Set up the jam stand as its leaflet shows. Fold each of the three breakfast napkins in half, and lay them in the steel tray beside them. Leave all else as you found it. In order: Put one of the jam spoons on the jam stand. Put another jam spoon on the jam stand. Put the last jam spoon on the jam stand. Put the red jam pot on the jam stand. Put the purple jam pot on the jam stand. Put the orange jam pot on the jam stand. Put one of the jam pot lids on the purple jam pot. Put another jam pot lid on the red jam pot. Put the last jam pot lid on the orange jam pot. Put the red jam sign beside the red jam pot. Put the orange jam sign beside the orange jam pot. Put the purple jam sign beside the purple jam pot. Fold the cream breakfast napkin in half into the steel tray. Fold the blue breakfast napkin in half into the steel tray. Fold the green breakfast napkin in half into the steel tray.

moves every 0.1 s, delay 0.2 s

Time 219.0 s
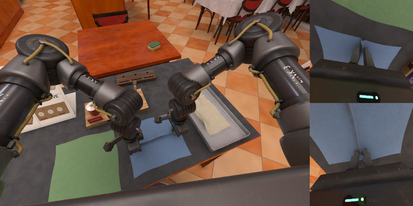C552 R521645321500600500462500593015e566543345 L475645302500600500463500593014e426549326 E493553

L499503501
hold
R501503501500500500497 L499503501500500500497
hold
hold
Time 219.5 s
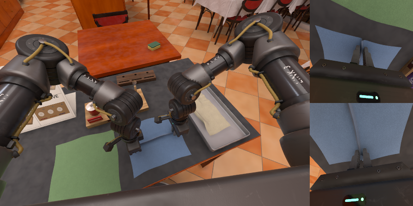C552 R521645321500600500462500593011e566543345 L475645302500600500463500593011e426549326 E493553

hold
R501503500500500500497 L499503500500500500497
hold
hold
hold
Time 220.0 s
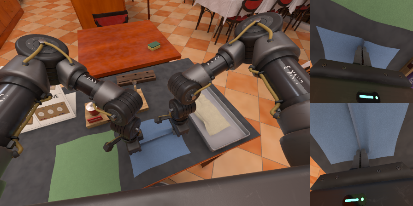C552 R521645321500600500462500592002e566543344 L475645302500600500462500593002e426549326 E493553

R501503500500500500497 L500503500500500500497
hold
hold
R501503500500501500504 L499503500499500500504
hold
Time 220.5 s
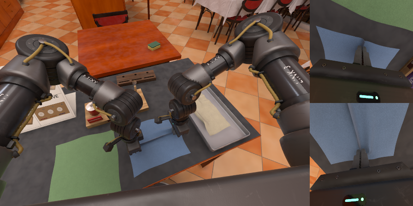C552 R521645321500600501461499592002e566543344 L475645302500600500462500593002e426549326 E493553

L500503500500500500500
hold
hold
hold
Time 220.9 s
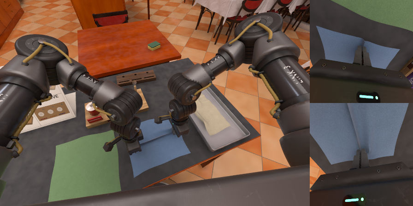C552 R521645321499600501462499592002e566543344 L475645302500600500462500593002e426549326 E493553

hold
R500498500 L500498501
R500492500 L500492501
R500483500 L500483500e501483499
R500476499 L500476499e500474499
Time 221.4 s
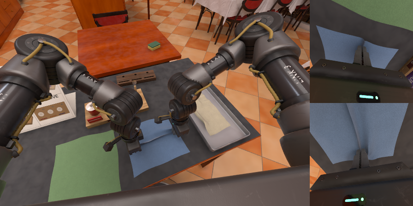C552 R521644320499600501462499593002e566542344 L475644302500600500462500593002e426548326 E493553

R500472499 L500472499
R500470500 L500471500
R500470500 L500470500
R501470500 L500470500
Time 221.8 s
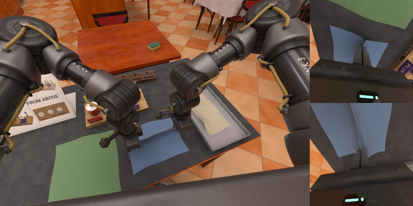C552 R521633320499600501462499593002e567534343 L475633302500600500462500593002e425539325 E493553

R500470500e505471492 L500470499
R500470499e503471490 L500470499
R500471500 L499471500
R499472501 L499472501
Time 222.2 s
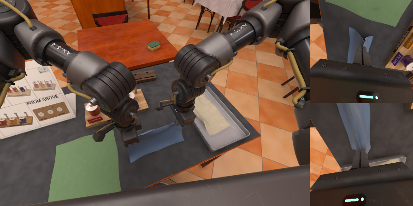C552 R521620320499600501462499593002e570522340 L475620302500600500462500593002e424527323 E493553

R498474503 L498474503
R498477504 L497477505500501500500
R497480502499505500500 L494480511500506500500
R497483500499510500500 L492483517500510500500
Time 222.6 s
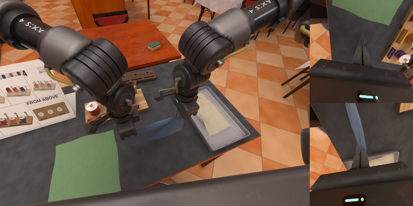C552 R520607321499600501462499593002e573511336 L474607303500600500463500593002e420516319 E493553

R496486500500513499500 L491486521500512500500
R495489501500514499500 L490489523500513500500e485492493
R493490502500513500500 L489490525500514501500e488489492
R492491502500513500500 L489491525500514501500e491484490
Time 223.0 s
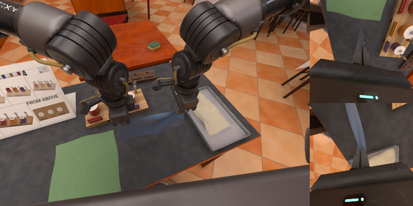C552 R519600321500600500477500597002e574505333 L470600310500600500478500597002e413511316 E493553

R491492502500514500500 L490491525500514500500e493486491
R491491502500514500500 L491491526501514500500e492492494
R490491503500514500500 L491492526501513500500e495496496
R489491503500514500500 L491492526500513500500
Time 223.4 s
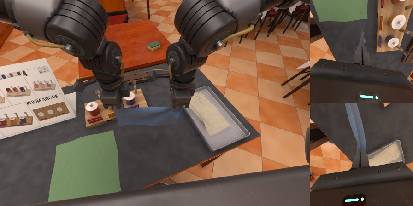C552 R515596322500600500498500600002e571503332 L465596322500600500499500600002e409505312 E493553

R489492503500513500500 L492491526500514500500
R489492502500513500500 L493491526501514500500
R488491502500513500500e490492496 L494491525501513500500
R487491503500513500500 L495492524500513500500
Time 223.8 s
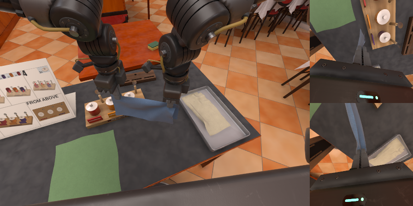C552 R510592323500600500519500598002e568500330 L462592333500600500520500598002e407504310 E493553

R489493503500512500500 L496493521500512500500
R490494503500510501500 L496494519501510501500
R492495502500508501500 L498495515501508501500
R495496501500506500500 L499496510500506500500
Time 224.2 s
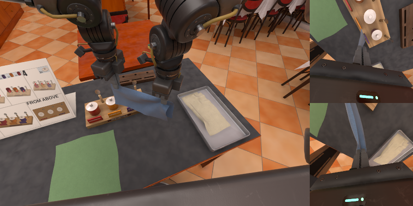C552 R505589325500600500537500593002e564498329 L459589343500600500538500593002e409502310 E493553

R497498500 L499497505
L499499501500501500500
hold
R500500500
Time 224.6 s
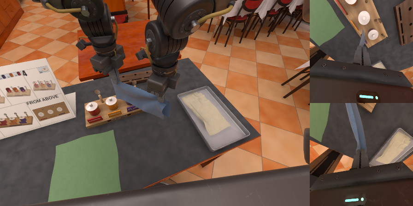C552 R503587325500600500544500590002e562497329 L459588347500600500544500590002e411501310 E493553

hold
hold
hold
hold
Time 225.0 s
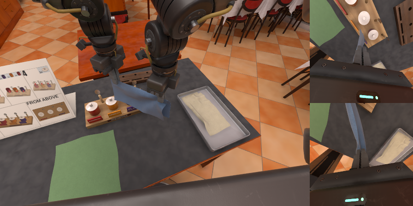C552 R503587325500600500543500590002e562497329 L459588347500600500544500590002e411501310 E493553

hold
hold
hold
hold
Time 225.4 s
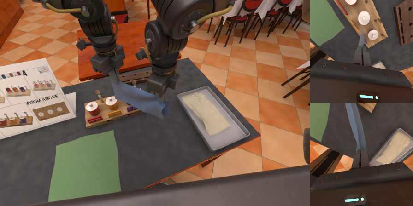C552 R503587325500600500543500590002e562497329 L459588347500600500544500590002e411501310 E493553

hold
hold
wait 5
B500500494
B500500483
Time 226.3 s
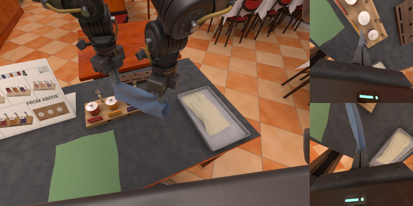C552 R503587325500600500543500590002e562497329 L459588347500600500544500590002e411501310 E493553

B500500470
R502500500500501500500 L503500501 B500500459
R503500500 B500500448
B500500440
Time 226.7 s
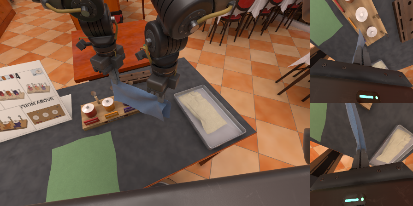C552 R503587325500600500543500590002e562497329 L459588347500600500544500590002e411501310 E493553

B500500433
B500500428
L501499499 B500500426
B500500425
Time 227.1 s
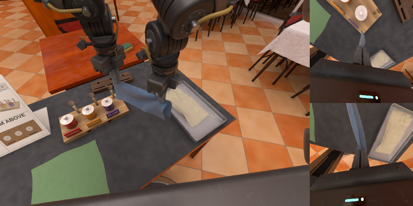C552 R503587325500600500544500590002e562497329 L459588347500600500544500590002e411501310 E493553

B500500425
B500500428
B500500434
B500500441
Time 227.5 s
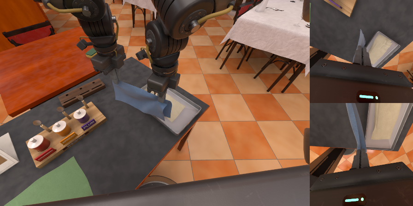C552 R503587325500600500544500590002e562497329 L459588347500600500544500590002e411501310 E493553

B500500449
L499500500 B500500460
B500500471
L498500500 B500500483
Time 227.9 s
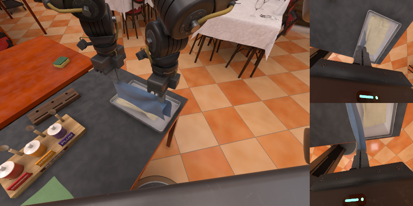C552 R503587325500600500544500590002e562497329 L459588347500600500544500590002e411501310 E493553

R498500500 L497500499
hold
hold
hold
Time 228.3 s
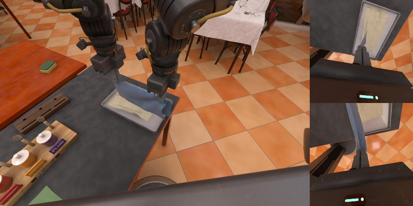C552 R503587325500600500544500590002e561497329 L458588347500600500544500590002e411501310 E493553

hold
hold
hold
hold
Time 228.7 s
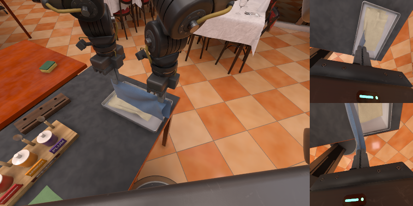C552 R503588325500600500544500590002e561497329 L459588347500600500544500590002e411501310 E493553

hold
hold
hold
hold
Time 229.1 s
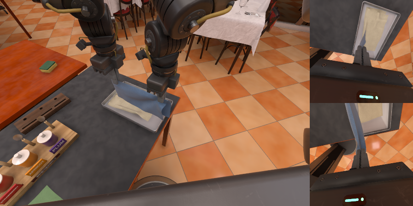C552 R503587325500600500544500590002e562497329 L459588347500600500544500590002e411501310 E493553

hold
hold
hold
hold
